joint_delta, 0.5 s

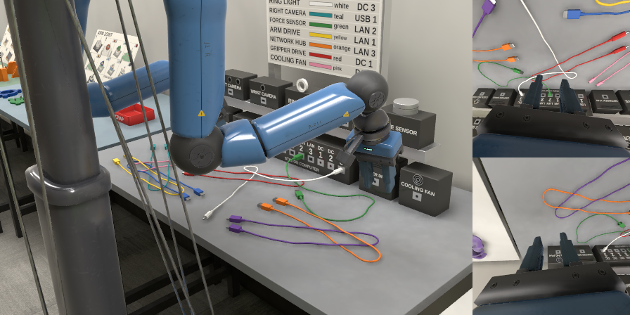R joints 28 -12 121 13 -93 -38, 395 -326 175, 33 7 -94, -22 97 0, 34. L joints -11 -23 126 1 -79 -3, 372 153 162, 39 -10 -91, 25 97 0, 34. Torso joints 837. Base. Camera -459 -929 654, 58 72 -38, 77 -64 -5

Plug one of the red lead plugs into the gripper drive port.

R499500500499500501500 L683403585541470385500 B500500500
